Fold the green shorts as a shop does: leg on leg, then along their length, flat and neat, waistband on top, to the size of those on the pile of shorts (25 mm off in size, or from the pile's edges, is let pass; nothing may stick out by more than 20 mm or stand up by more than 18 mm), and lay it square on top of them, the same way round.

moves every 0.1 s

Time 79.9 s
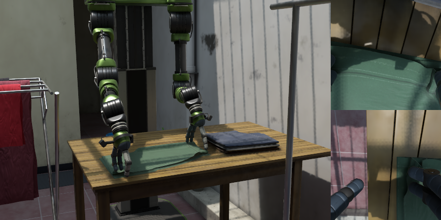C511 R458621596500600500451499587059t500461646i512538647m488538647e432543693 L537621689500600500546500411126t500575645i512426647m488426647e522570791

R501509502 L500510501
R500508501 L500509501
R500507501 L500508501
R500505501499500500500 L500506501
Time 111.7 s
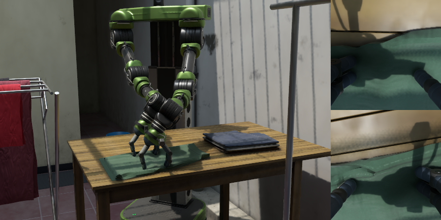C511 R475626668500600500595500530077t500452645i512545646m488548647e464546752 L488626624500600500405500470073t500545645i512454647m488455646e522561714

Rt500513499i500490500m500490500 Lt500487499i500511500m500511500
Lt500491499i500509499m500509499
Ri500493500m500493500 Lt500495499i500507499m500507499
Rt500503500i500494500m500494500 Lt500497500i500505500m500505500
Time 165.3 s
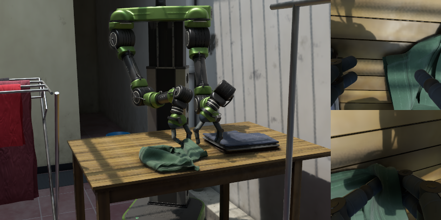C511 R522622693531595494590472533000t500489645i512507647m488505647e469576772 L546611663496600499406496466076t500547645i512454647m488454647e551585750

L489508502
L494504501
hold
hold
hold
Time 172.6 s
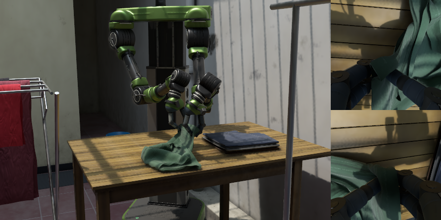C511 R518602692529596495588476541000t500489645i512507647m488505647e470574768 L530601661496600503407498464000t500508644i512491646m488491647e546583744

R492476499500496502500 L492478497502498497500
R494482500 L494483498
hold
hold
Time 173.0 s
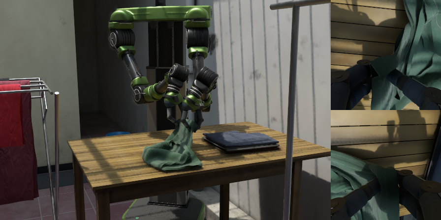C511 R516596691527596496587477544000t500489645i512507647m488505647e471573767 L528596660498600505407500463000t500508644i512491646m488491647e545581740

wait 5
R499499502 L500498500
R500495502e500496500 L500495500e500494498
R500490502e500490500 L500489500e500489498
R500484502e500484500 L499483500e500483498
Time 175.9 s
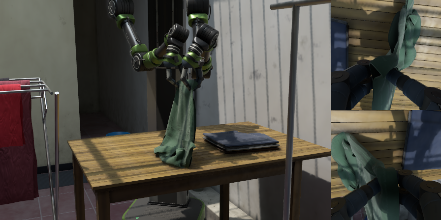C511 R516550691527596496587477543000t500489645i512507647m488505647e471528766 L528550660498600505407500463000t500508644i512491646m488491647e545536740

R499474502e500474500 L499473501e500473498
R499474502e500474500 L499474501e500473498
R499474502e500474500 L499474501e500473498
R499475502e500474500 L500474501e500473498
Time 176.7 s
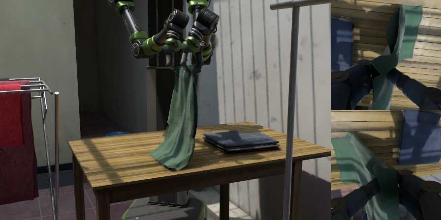C511 R516534691527596496587477544000t500489645i512507647m488505647e471511767 L528534660498600505407500463000t500508644i512491646m488491647e545519740

hold
R499499502
L500498500
hold
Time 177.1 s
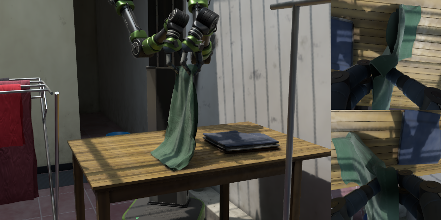C511 R516534691527596496587477544000t500489645i512507647m488505647e471510767 L528534660498600505407500463000t500508644i512491646m488491647e544518740

hold
hold
hold
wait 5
R499498502 L499498501
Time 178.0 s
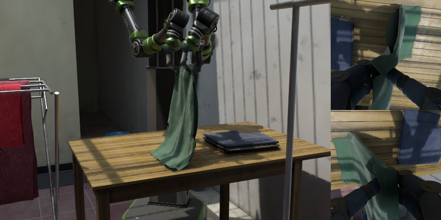C511 R516534691527596496587477544000t500489645i512507647m488505647e471510767 L528534660498600505407500463000t500508644i512491646m488491647e545518740

R498498502 L499497501
R497496502499499501500 L498496501500499500500
R495495501499498501500 L497494501500498500500
R493494501499498501500 L496493502499497501500
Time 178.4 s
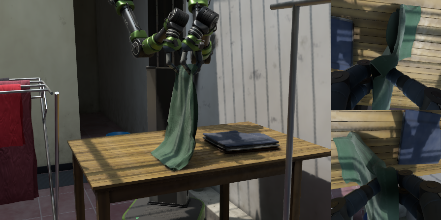C511 R516533691527596496587478544000t500489645i512507647m488505647e471510767 L528533660498600505407501462000t500508644i512491646m488491647e544518740

R492492501499497502500 L496491502499497501500
R491491501498497502500 L496490502499496501500
R490489500498496503500 L495489502499495501500
R488488500498496503500 L494488502499494501500
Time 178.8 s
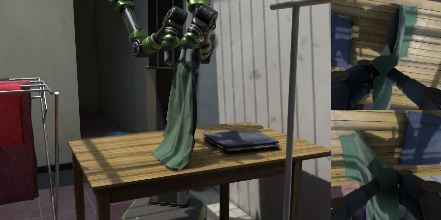C511 R513531691525597495586480548000t500489645i512507647m488505647e470510766 L526530660497600504409499458000t500508644i512491646m488491647e544518740

R487487499498495503500 L494487502499494501500
R486486499498495503500 L493486502499494502500
R486485499497495504500 L493485502499494502500
R486484499497494504500 L492484503499493502500
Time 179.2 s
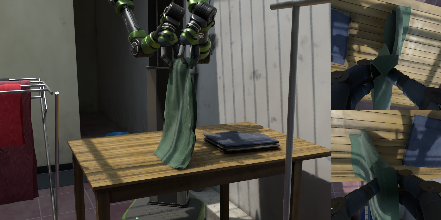C511 R509527690522597495584484552000t500489645i512507647m488505647e469510766 L525527660495600503412497452000t500508644i512491646m488491647e543518740

R485484499497494504500 L493483503499493502500
R484483499497494504500 L492482503499492502500
R484483499497494504500 L492482503499492502500
R484483498497494505500 L491482503498492501500
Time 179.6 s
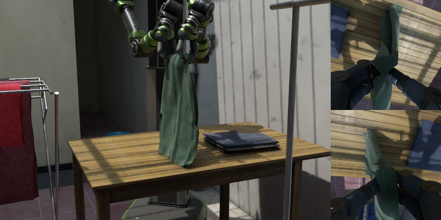C511 R504522689518598493580490559000t500489645i512507647m488505647e469510765 L522522661493600502417495445000t500508644i512491646m488491647e543518739

R484483498497494505500 L491482503498492501500
R484482498497494505500 L491482503499492501500
R483482498497493504500 L492482503499492502500
R484482498497493504500 L491482504499492502500
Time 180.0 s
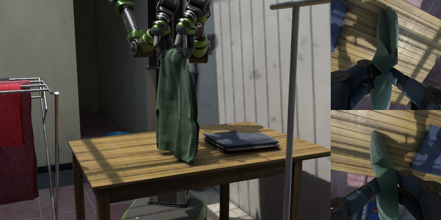C511 R498515687512599491576497565000t500489645i512507647m488505647e468510764 L519515661491600500423493437000t500508644i512491646m488491647e541517739

R484483498497493504500 L491482504499492502500
R484483498497494505500 L491483504499493502500
R484483498497494505500 L492483504499493502500
R485484498498495504500 L492484504499493502500
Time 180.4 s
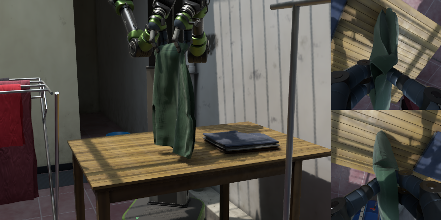C511 R493510686508599488570503571000t500489645i512507646m488505647e467510763 L516510662488599497429490430000t500508644i512491646m488491647e540517738

R486484498498495504500 L492484504498493502500
R487485498498495504500 L492485503499493501500
R488486499497495504500 L492485503499494501500
R488487499497495503500 L493486503499494501500
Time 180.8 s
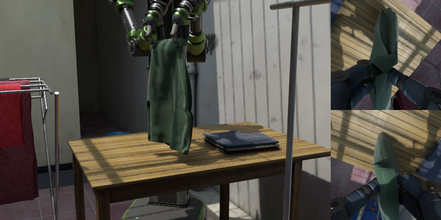C511 R489505685504599486566508575000t500489645i512507646m488505647e467509762 L514505663487599495435488425000t500508644i512491646m488491647e539516737

R489488499498495503500 L493487503499495501500
R490489499498496502500 L494489504499495501500
R491490500499497502500 L495490503499496501500
R492492500499497502500 L496492503499496501500
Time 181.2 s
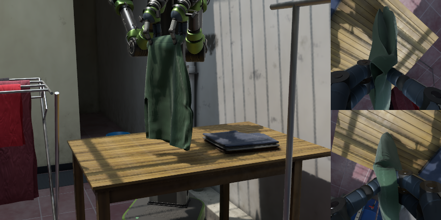C511 R486502684502599484562511578000t500489645i512507646m488505647e466509761 L512502663486599493440486421000t500508644i512491646m488491647e537515736

R494493500499498502500 L496493503
R495495501 L497494502500498500500
R497496501499499501500
L499497502500499500500
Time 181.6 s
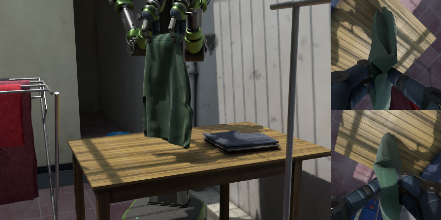C511 R484500683500599484560513579000t500489645i512507646m488505647e466508761 L511500663486599493442486420000t500508644i512491646m488491647e537515735

R498499502 L499498502
hold
hold
hold
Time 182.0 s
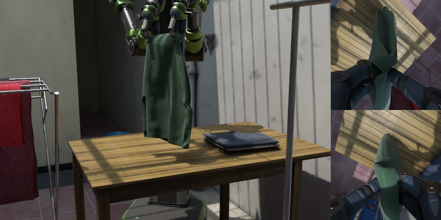C511 R484500683500599483560513579000t500489645i512507646m488505647e466508761 L511500663486599493443486419000t500508644i512491646m488491647e537515735

hold
hold
hold
hold
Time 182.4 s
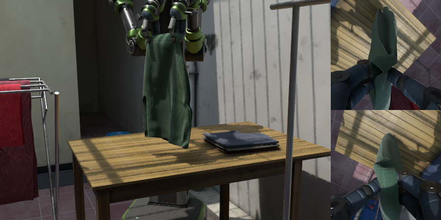C511 R484500683500599483560513579000t500489645i512507646m488505647e466508761 L511500663486599493443486419000t500508644i512491646m488491647e537515735

hold
hold
hold
hold
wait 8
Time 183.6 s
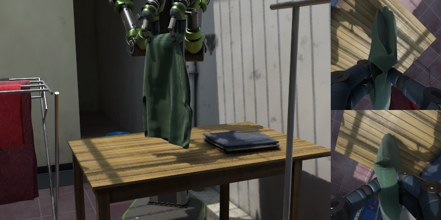C511 R484500683500599483560513579000t500489645i512507646m488505647e466508761 L511500663486599493443486419000t500508644i512491646m488491647e537515735

B500499503
B499496511
B498493522
B497489533
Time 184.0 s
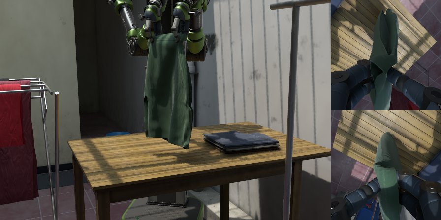C511 R488500684501599484556513582000t500489645i512507646m488505647e466508761 L516500665486599492446486417000t500508644i512491646m488491647e538515737

B497486543
B496482552
B496480561
B495477568
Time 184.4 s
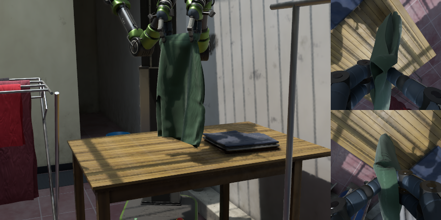C511 R502500688503599484543513589000t500489645i512507647m488505647e469508760 L532500673487599490460486410000t500507644i512491646m488491647e543515747

B495475574
B495474578
B495473581
B495472583
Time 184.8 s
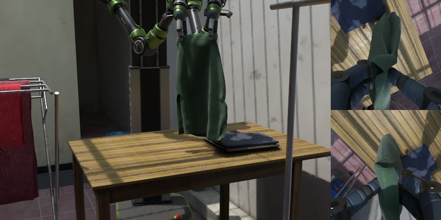C511 R522500697507599485521513597000t500489645i512507647m488505647e473508760 L554500690490599487481486403000t500507644i512491646m488491647e548515763

B495472584
B495472584
B495473581
B495474577
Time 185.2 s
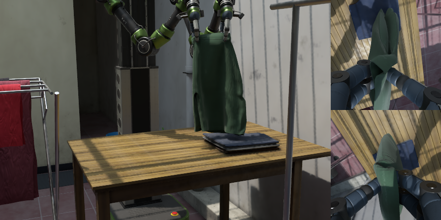C511 R539500711510599487498513599000t500489645i512507647m488505647e477508760 L572500712493599485505486401000t500507644i512491646m488491647e549515782

B495476571
B495478565
B496481557
B497484549
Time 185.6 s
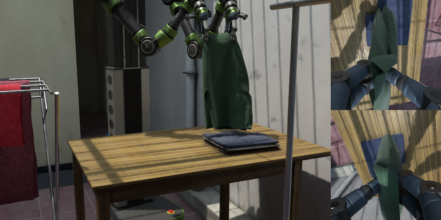C511 R550500724513599489480513597000t500489645i512507647m488505647e480508762 L582500731496599484522486404000t500507644i512491646m488491647e546515796

B497487539
R499499500 B498491529
B498494519
hold
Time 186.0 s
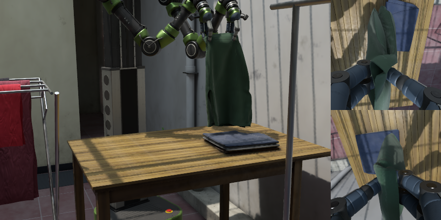C511 R554500730513599490473513595000t500490645i512507647m488505647e481508762 L586500739497599484530486406000t500507644i512491646m488491647e544515803

hold
hold
hold
L498499500
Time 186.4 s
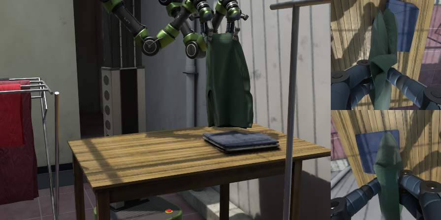C511 R554500730513599490473513595000t500490645i512507647m488505647e481508763 L586500740497599484530486406000t500507644i512491646m488491647e544515803

hold
hold
hold
hold
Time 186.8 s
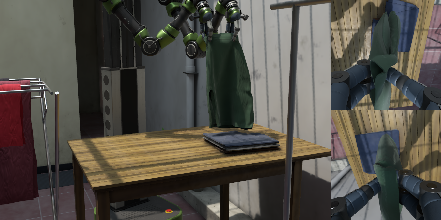C511 R554500730513599490473513595000t500490645i512507647m488505647e481508763 L585500739497599484530486406000t500507644i512491646m488491647e544515803

hold
hold
hold
hold
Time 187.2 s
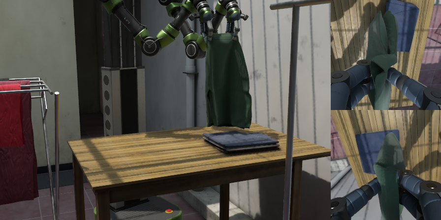C511 R554500730513599490473513595000t500490645i512507647m488505647e481508763 L586500739497599484530486406000t500507644i512491646m488491647e544515803

hold
hold
hold
hold
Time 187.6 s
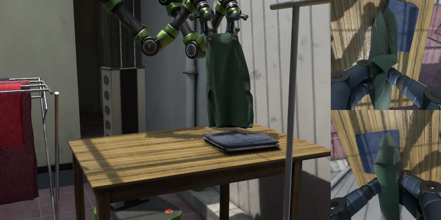C511 R554500730513599490473513595000t500490645i512507647m488505647e481508762 L586500739497599484530486406000t500507644i512491646m488491647e544515803

hold
hold
hold
hold
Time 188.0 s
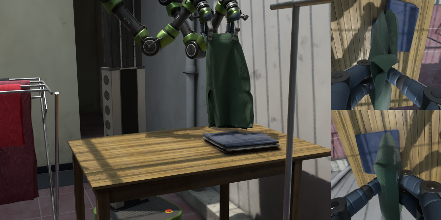C511 R554500730513599490473513595000t500490645i512507647m488505647e481508762 L586500739497599484530486406000t500507644i512491646m488491647e544515803

hold
hold
hold
hold
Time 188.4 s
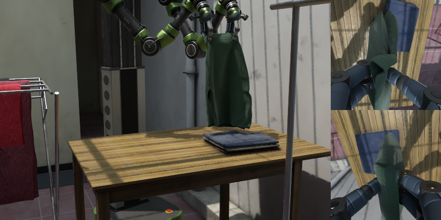C511 R554500730513599490473513595000t500490645i512507647m488505647e481508762 L586500739497599484530486406000t500507644i512491646m488491647e544515803

hold
hold
hold
hold
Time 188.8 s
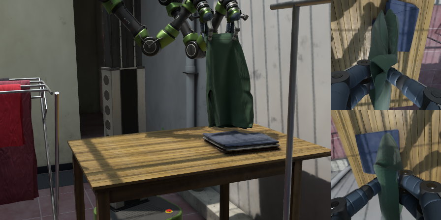C511 R554500730513599490473513595000t500490645i512507647m488505647e481508762 L586500739497599484530486406000t500507644i512491646m488491647e544515803

hold
hold
hold
hold
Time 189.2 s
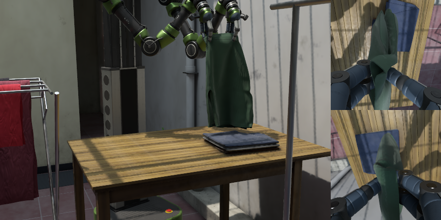C511 R554500730513599490473513595000t500490645i512507647m488505647e481508762 L586500739497599484530486406000t500507644i512491646m488491647e544515803

hold
hold
hold
hold
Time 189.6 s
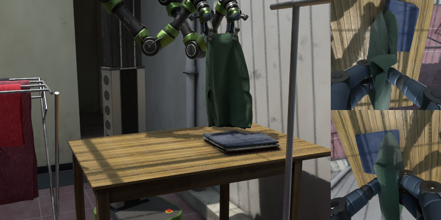C511 R554500730513599490473513595000t500490645i512507647m488505647e481508762 L586500739497599484530486406000t500507644i512491646m488491647e544515803

hold
hold
hold
hold
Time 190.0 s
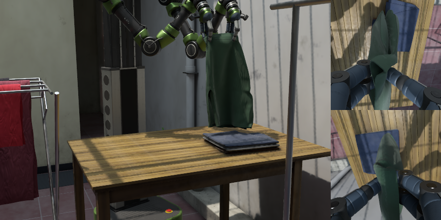C511 R554500730513599490473513595000t500490645i512507647m488505647e481508762 L586500739497599484530486406000t500507644i512491646m488491647e544515803

hold
hold
hold
hold
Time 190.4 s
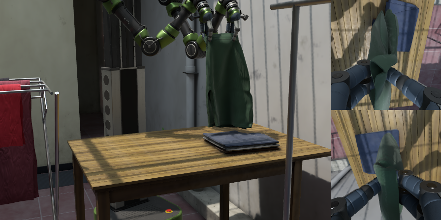C511 R554500730513599490473513595000t500490645i512507647m488505647e481508762 L586500739497599484530486406000t500507644i512491646m488491647e544515803

hold
hold
hold
hold
hold
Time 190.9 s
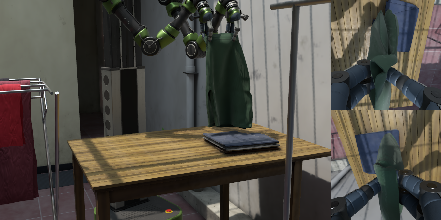C511 R554500730513599490473513595000t500490645i512507647m488505647e481508762 L586500739497599484530486406000t500507644i512491646m488491647e544515803

hold
hold
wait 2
R499499501 L498499501
R499499502 L499499502499501500500
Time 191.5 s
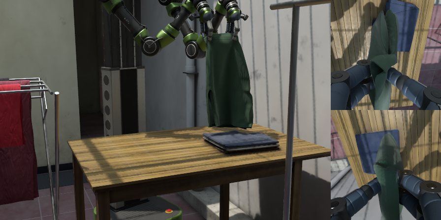C511 R554500730513599490473513595000t500490645i512507647m488505647e481508762 L586500739497599484530486406000t500507644i512491646m488491647e544515803

R500498504499501500500 L500499504
R501498506 L502499506
R503497508498502501500 L504499507498501501500
R504497510 L505499508498501501500
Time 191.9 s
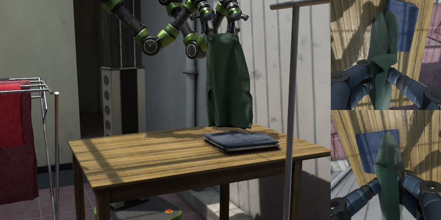C511 R555500732513599489474514596000t500490645i512507647m488505647e482508764 L586500741497598483529485405000t500507644i512491646m488491647e544515805

R505497511498502501500 L506499509497502501500
R506497513498502501500 L507499510497502501500
R506497514497502501500 L507499511497502501500
R507496514497503501500 L507499512497502501500
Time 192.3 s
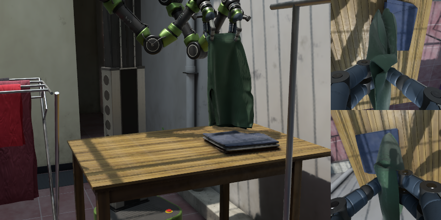C511 R557499736511598486476516596000t500490645i512507647m488505647e484506766 L589500744495598480527482405000t500507644i512491646m488491647e546516808

R507496515497503501500 L508499512497502501500
R507496515497503501500 L508499512496502501500
R507496515497502501500 L508499512496502501500
R507497514497502501500 L508499512497502501500
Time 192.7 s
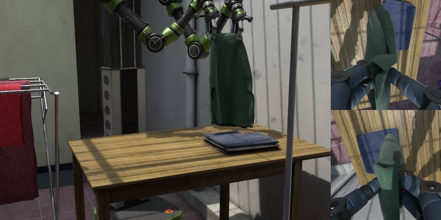C511 R561498741509598482479519596000t500489645i512507646m488505647e487504770 L593500748493597476525478406000t500507644i512491646m488491647e547516811

R507497514497502501500 L508499512497502501500
R507496513497502501500 L507499511497502500500
R506496512497502501500 L506500510497502500500
R505497511498502501500 L505500509497502500500
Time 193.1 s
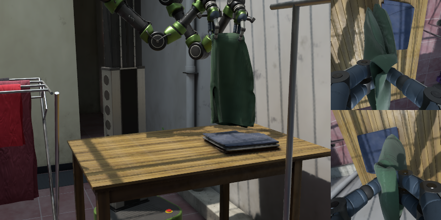C511 R564497745507597479481522596000t500489645i512507646m488505647e489501773 L596501751491596473522475406000t500507644i512491646m488491647e549517814

R503497510498502500500 L504499508
R502497508 L503499506498501501500
R501498506498501500500 L502499504
R500499504 L501499503
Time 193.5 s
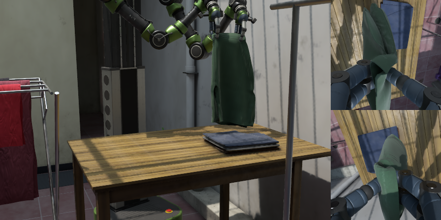C511 R565497748506597477483524596000t500489645i512507646m488505647e490500775 L598501754490595471521473406000t500507644i512491646m488491647e550517816

hold
R499499501
hold
hold
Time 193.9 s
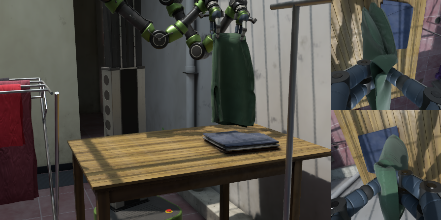C511 R566497748506597476483525595000t500489645i512507646m488505647e491500775 L598501754490595471521473406000t500507644i512491646m488491647e550517816

hold
hold
hold
hold
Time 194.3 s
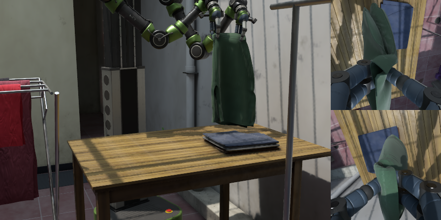C511 R566497748506597476483525595000t500489645i512507646m488505647e491500775 L598501754490595471521473406000t500507644i512491646m488491647e550517816

hold
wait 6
R496498501 L497498501
R494498501 L496498501499500499500
R492498501501499499500 L494497502
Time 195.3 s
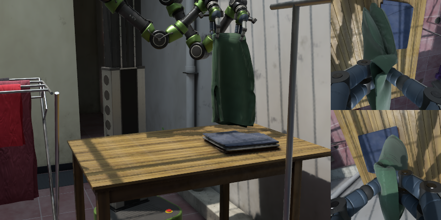C511 R566497748506597476483525595000t500489645i512507646m488505647e491500775 L598501754490595470521473406000t500507644i512491646m488491647e550517816

R490499501 L492498502500499499500
R488500500501498499500 L489498503501498499500
R487501500500498499500 L487498503501498498500
R485501499500498498500 L485498503501498498500
